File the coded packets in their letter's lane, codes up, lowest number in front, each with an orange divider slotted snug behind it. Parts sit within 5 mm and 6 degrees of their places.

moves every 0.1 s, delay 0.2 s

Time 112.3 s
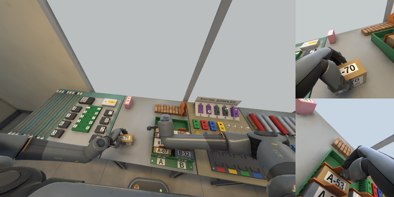C547 R526658336511599504515494599000t516541623i524554625m506554624r486542556e600589279 L461668317541591502504501400049t517486624i526421625m506420625r487459561e380566272

Rt501500500i500499500m500499500 Lr500500497
R500503500t500499500i500501500m500501500
Rt500499500i500502500m500502500
R500504500t500499500i500502500m500502500 L500490500i500507499r500499498
Rt500498500i500503500m500503500 L500471500e494477495
R501490503500498499500t500494499i501507499m500507500r500499504 L509458504e495472498
R504470509499495498500i501506499m500506500r500498506 L524456508r500499499e501482506
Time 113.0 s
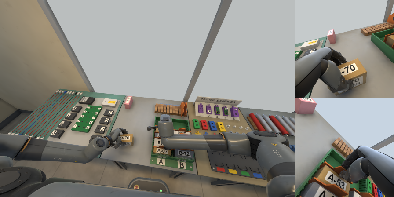C547 R526659336511599504515494599002t516538624i524556625m506557624r486542556e600589278 L461665316541591502504500400049t517486624i526421625m506420625r487459558e379561271

R511463520499489497500t501496500i500504499m500503500r500498508 L538462512e507494518
R518471532499481496500i500501500 L547470516499501499500e516503531
R522481538499476494500m500499500r500500504 L553476518497502499500
R523486537499474493500 L555479518496502500500
R523488532500474494500r500500502 L554481517496502500500e534505543
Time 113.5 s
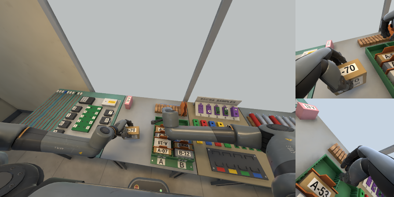C547 R532645346516599506492495600013t517532623i525562624m506562624r487540565e607575281 L479645323542591500503499400049t516486624i526421625m506420625r486458557e385558283

R523490529501474494500 L553483517495503500500e539501542
R523492527502475494500 L554484517495503500500e541497539
R524493526503475494500 L556485518495503500500e545497536
R525495525503474494500 L555488518495504500500e546495531
R526496524503474494500 L555490517494504500500e549495527
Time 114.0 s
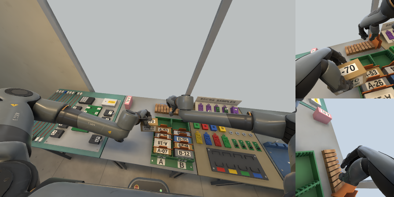C547 R544640364523596518446497584013t517532624i525562624m506561624r487540567e612562280 L509636331541591489498489401049t516486624i526421625m506420625r486457557e406559305

R528497524504474495500 L556492517494503500500e550498522
R529499522504474496500 L556495516495503500500e553498518
R528501519504477497500 L551498514496503500500e547499512
R524503515505482498500 L540501511497502499500e539502507
R523504512505485498500 L531504508498501499500
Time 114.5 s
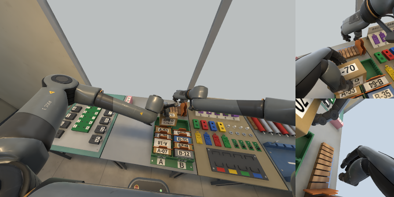C547 R559639377519592535412499548013t517532624i525562624m506561624r487540567e608544286 L539632340539589476491478403049t516486624i526421625m506420625r486457557e434557317

R522506510504486497500 L527507507498501500500
R521516507503485497500e484508514 L530518505497502500500
R519530502503483498500e494530509 L533533502497502500500
R513526500502488499500e499528504 L524542497498501500500
R505511499 L509541494499501500500
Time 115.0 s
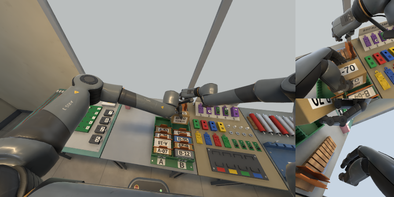C547 R571645383510588547402500520013t517532624i525562624m506561624r487540567e598543295 L558638344538587469487472405049t516485624i526421625m506420625r486457557e454563317

R499501499 L498526494
L495509497
hold
hold
hold
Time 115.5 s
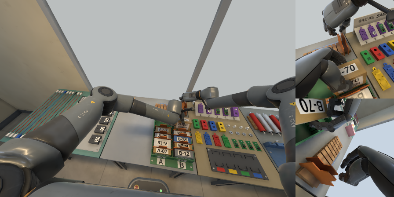C547 R573649383507587549401500513013t517532624i525562624m506561624r487540567e598546295 L562652342537587467486471405049t516485624i526421625m506420625r486457557e457570314

hold
R500499499
hold
L499499499
hold
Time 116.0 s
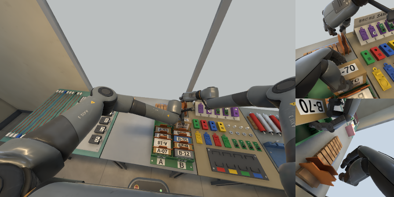C547 R573649383507587549401500513013t517532624i525562624m506561624r487540567e598545295 L562652342537587467486471405049t516485624i526421625m506420625r486457557e457570314

R501500500
hold
R499503499 L500503499
R498511496499500501500e503511499 L500510498500499501500
R498519495e503519498 L501517497501499502500
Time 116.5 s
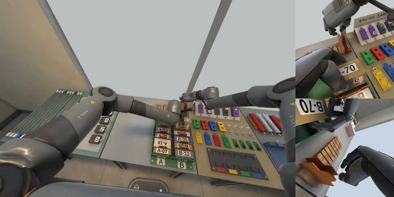C547 R573650383507587549401500513013t517532624i525562624m506561624r487540567e598546295 L562653342537587467486471405049t516485624i526421625m506420625r486457557e457571314

R498521497e502522499 L501520498
R497518500e501520498 L500522497
R498508501 L499520499
R498502499 L499516498
L499507500
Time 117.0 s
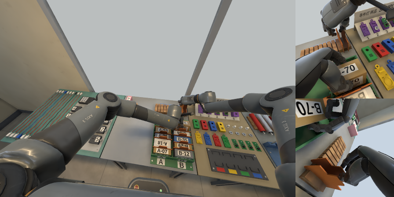C547 R572659382506588548401499514013t517532624i525562624m506561624r487540567e598555294 L562664340536588468487471405049t516485624i526421625m506420625r486457557e460577311

hold
hold
hold
hold
hold
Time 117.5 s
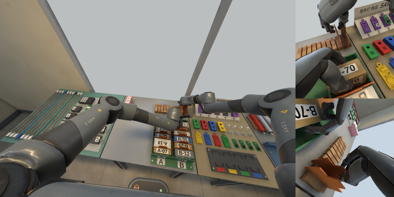C547 R572659382506587548401499513013t517532624i525562624m506561624r487540567e599555294 L562666341536588469487471405049t516486624i526421625m506420625r486458556e461579310

R499500500
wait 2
Rt500502500i500499500m500499500 Lt502488499i500506500
R501501500t500505500i500496500m500496500 L500502500t501495500i500502500m500502500
R502501500e503505497 L500503500t500501500i500499500m500499500
R502501500t500505500i500495500m500496500e503504497
R503501500t500505500i500495500m500495500e502502498 L500502499t500501500i500498500m500498500
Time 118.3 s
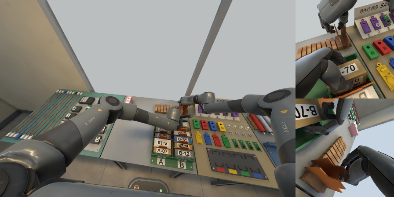C547 R572659382506588548401499513008t517535624i525560625m506559624r487540567e599556294 L562666341536588469487472405050t517487624i526421625m506420625r486458556e461579310

Rt500505500i500495500e501502500 L500498500t500501500i500497500m500497500
R501500500t500503500i500495500m500495500 L500484503t500504500i500495500m500495500r500500501e498487506
R500499500t501508497i500497498m500497498 L499469507t500506500i500495500m500495500r500501505e493478510
Rt503522490i499490495m500491495r500500497 L488462514500496500500t500505500r500501505e483475512
R500497500t505535482i499484492m500486491 L475464520501491501500t500502500r500501505
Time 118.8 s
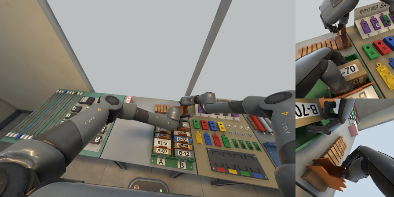C547 R572659382506588548401499513000t517538624i524555625m506554625r487540567e600556293 L562662341536588469487471405058t516490624i527416625m506416625r486458557e460574312

R497481500500502500500t505536480i499482491m500484490r500500497 L461475526502487501500r500501505
R492465500500506500500i498481491r500500497 L452486528503484501500r500501505e463490504
R480466499501514501500m500483490r500500497 L448494527503481502500e466494501
R468477495501521501500t506534481r500500497 L449497526503480503500e471496499
R465484492500524500500r500500497e523528475 L450499526503479503500r500500501e474497498
